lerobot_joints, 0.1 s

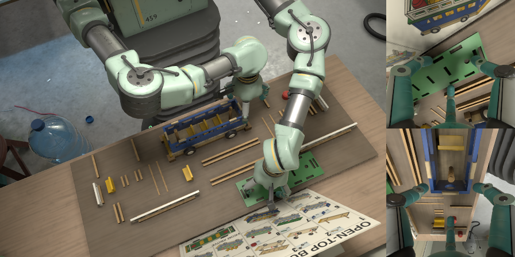R joints 93 -7 -103 97 -116 89 107, 376 137 107, 1 4 -100, -87 49 1, 97, tips 0 -56 146, 49 28 147, -49 28 146. L joints 85 12 -106 59 -108 84 -69, 611 85 34, 0 -4 -100, -1 -100 4, 83, tips 0 53 147, 42 -24 147, -41 -23 147. Torso joints 433. Base. Camera 781 -131 914, -44 9 -89, 38 92 -9
{"right_j1.pos": 92.7, "right_j2.pos": -6.7, "right_j3.pos": -102.7, "right_j4.pos": 96.5, "right_j5.pos": -116.2, "right_j6.pos": 88.8, "right_j7.pos": 106.7, "right_grip.pos": 68, "right_thumb_x.pos": 0.0, "right_thumb_y.pos": -56.0, "right_thumb_z.pos": 146.3, "right_index_x.pos": 49.2, "right_index_y.pos": 28.0, "right_index_z.pos": 146.6, "right_middle_x.pos": -48.8, "right_middle_y.pos": 28.2, "right_middle_z.pos": 146.2, "left_j1.pos": 84.6, "left_j2.pos": 12.1, "left_j3.pos": -106.3, "left_j4.pos": 58.5, "left_j5.pos": -108.1, "left_j6.pos": 83.6, "left_j7.pos": -68.7, "left_grip.pos": 58, "left_thumb_x.pos": 0.0, "left_thumb_y.pos": 52.7, "left_thumb_z.pos": 146.6, "left_index_x.pos": 42.2, "left_index_y.pos": -23.6, "left_index_z.pos": 146.6, "left_middle_x.pos": -41.3, "left_middle_y.pos": -23.1, "left_middle_z.pos": 146.6, "t1.pos": 432.7, "forward.pos": 0.0, "left.pos": 0.0, "turn_left.pos": 0.0}

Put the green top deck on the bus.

{"right_j1.pos": 97.3, "right_j2.pos": -3.4, "right_j3.pos": -100.9, "right_j4.pos": 100.6, "right_j5.pos": -112.6, "right_j6.pos": 90.4, "right_j7.pos": 99.5, "right_grip.pos": 67, "right_thumb_x.pos": 0.0, "right_thumb_y.pos": -55.6, "right_thumb_z.pos": 146.4, "right_index_x.pos": 49.0, "right_index_y.pos": 27.5, "right_index_z.pos": 146.6, "right_middle_x.pos": -49.0, "right_middle_y.pos": 28.6, "right_middle_z.pos": 145.9, "left_j1.pos": 84.3, "left_j2.pos": 12.3, "left_j3.pos": -106.0, "left_j4.pos": 58.5, "left_j5.pos": -107.9, "left_j6.pos": 83.1, "left_j7.pos": -68.7, "left_grip.pos": 48, "left_thumb_x.pos": 0.0, "left_thumb_y.pos": 53.6, "left_thumb_z.pos": 146.6, "left_index_x.pos": 39.2, "left_index_y.pos": -22.5, "left_index_z.pos": 146.6, "left_middle_x.pos": -37.2, "left_middle_y.pos": -22.0, "left_middle_z.pos": 146.5, "t1.pos": 432.7, "forward.pos": 0.0, "left.pos": 0.0, "turn_left.pos": 0.0}
